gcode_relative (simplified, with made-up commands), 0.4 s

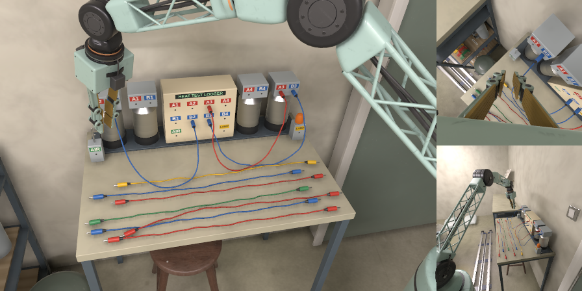R 877 -605 218, 16 -20 -97, -80 -61 -1, 24. Base. Camera 772 299 847, -20 -75 -63, -97 22 4

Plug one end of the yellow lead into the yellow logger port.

G91 G1 X6.0 Y27.0 Z-37.2 A-0.6 B-0.2 C16.7 S23.6
